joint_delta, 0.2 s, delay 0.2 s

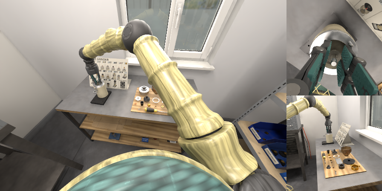R joints 117 -10 40 58 -34 -68 39, 883 185 175, 0 -1 -100, 8 -100 0, 23. Torso joints 614. Camera 130 -21 666, 69 -18 -70, -26 -97 0

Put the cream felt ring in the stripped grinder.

R500500500501499501496515
